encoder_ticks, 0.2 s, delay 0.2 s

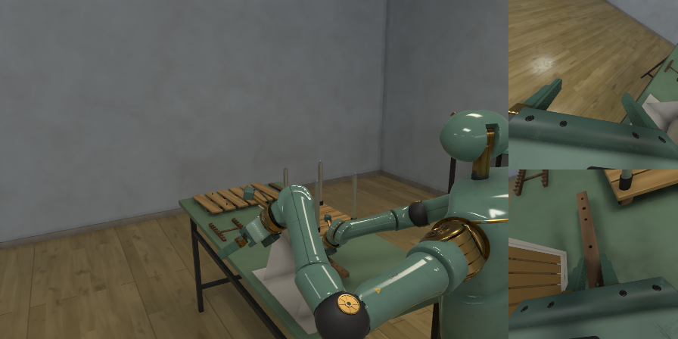R joints 69 20 -74 73 39 -90 -68, 693 -187 50, 65 -32 -69, -44 -90 0, 25. L joints 71 78 -36 124 -153 96 21, 549 411 360, 77 16 -62, 20 -98 -1, 110. Torso joints 240. Base. Camera -132 1108 828, 63 -72 -28, -76 -65 -4
2835,2277,1202,2874,2497,1025,1270,25,2854,2932,1635,3456,304,3143,2292,110,240,0,0,2048

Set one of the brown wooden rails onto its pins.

2892,2305,1293,2993,2629,824,1280,15,2853,2933,1635,3457,304,3143,2292,110,240,0,0,2048
